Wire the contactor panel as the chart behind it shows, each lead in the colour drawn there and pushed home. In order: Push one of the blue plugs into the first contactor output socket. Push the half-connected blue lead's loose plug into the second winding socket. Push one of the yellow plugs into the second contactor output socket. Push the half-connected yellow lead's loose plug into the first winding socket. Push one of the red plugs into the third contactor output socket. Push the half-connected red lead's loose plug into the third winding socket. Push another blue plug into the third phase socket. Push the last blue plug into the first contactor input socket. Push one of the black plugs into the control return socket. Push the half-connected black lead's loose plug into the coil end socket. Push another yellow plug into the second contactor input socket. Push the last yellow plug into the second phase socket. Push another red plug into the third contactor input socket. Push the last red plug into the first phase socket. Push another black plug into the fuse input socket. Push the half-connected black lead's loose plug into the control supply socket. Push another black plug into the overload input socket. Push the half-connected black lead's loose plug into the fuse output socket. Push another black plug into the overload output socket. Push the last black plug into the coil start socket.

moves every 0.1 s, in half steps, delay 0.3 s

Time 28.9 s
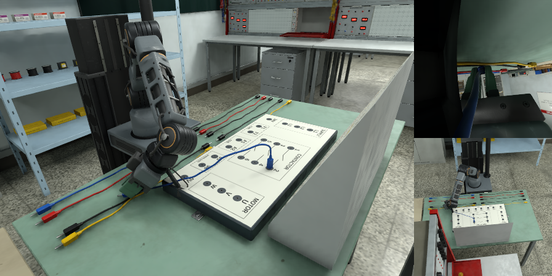C528 R446606380428570498503500400012e454523446

R500492500
R500482500
R504472500501504494500
R510468499501506486500
R518468500500510478500
R526472499499514474500
R534474499499516470500
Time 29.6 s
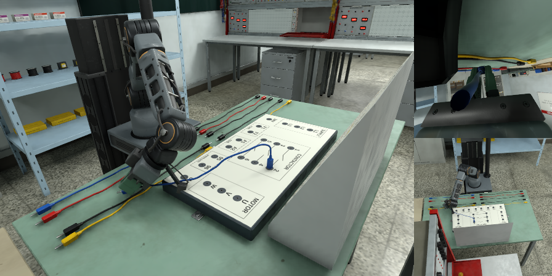C528 R446602380429571499501500400012e454522448

R542478498497518468500
R548480497495518466500
R552482495495518466500
R556484494495518466500
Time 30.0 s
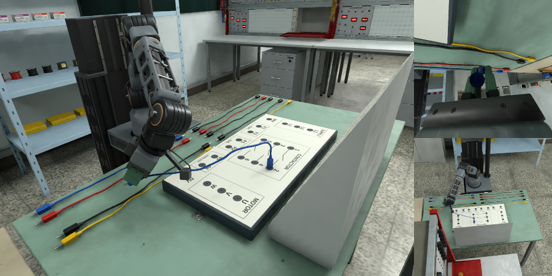C528 R452596380445583505492500400012e452519450

R558486494493518469500
R560488494491516469500
R561488492491516467500
R563490492489518467500
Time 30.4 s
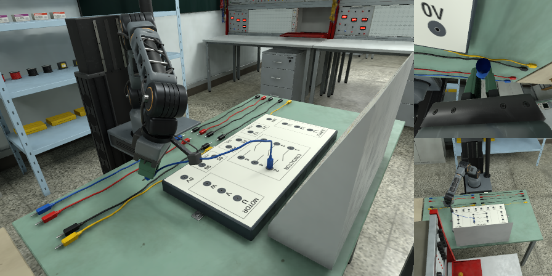C528 R463591379468595507478500402012e451518451

R564492494489518469500
R562496494487518469500
R559496492487518469500
R558496492485518471500
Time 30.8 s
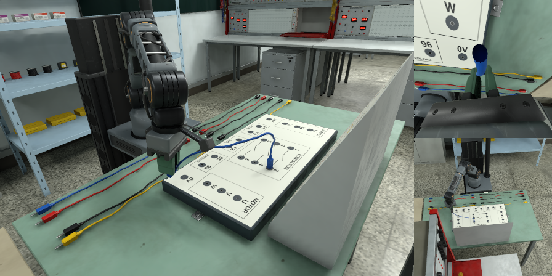C528 R477589377493600502465500406012e451517453

R554498493483518472500
R549500491483516472500
R545500491483516472500
R540502494483516474500
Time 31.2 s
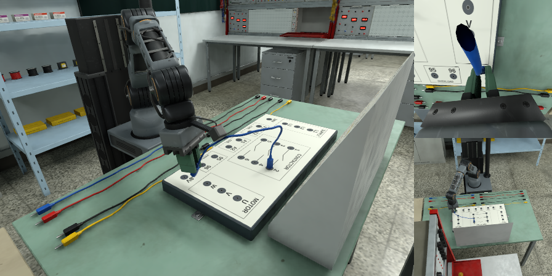C528 R491588376515598492452500412012e451515455

R532504495484514478500
R521506494486512483500
R514506497489508487500
R508504499493504493500
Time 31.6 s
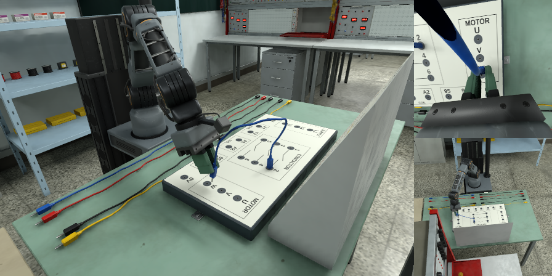C528 R500588374532592478443500418012e451513459

hold
hold
hold
hold
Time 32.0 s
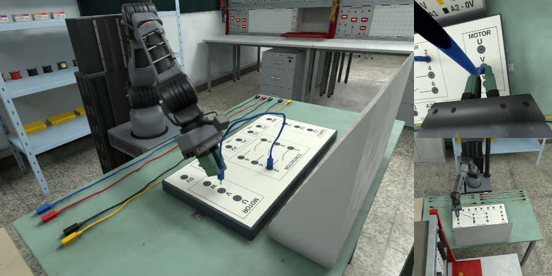C528 R504589373540585467436500423012e451512460

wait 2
R500510500
R500518500
R500520500
R500518502
R500516500
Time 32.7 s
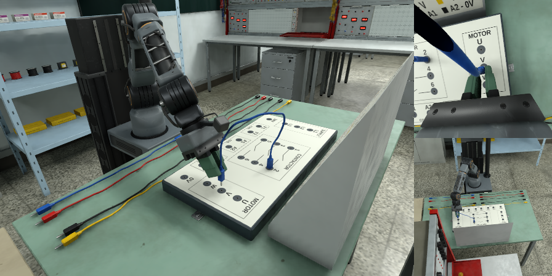C528 R505591373541585467436500423012e451512460

R500514500
hold
hold
hold
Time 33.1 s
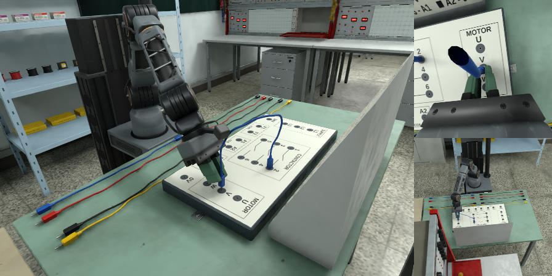C528 R505595373541585467436500423012e452513459

R500516500
R500530500
R500536500
R500538500
R500536500
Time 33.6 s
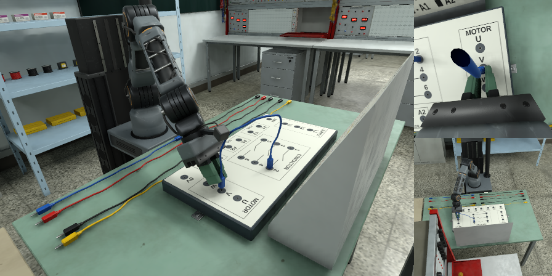C528 R505596373541585466436500423012e452513458

hold
R500520500507500505500
R500504500
R500498500
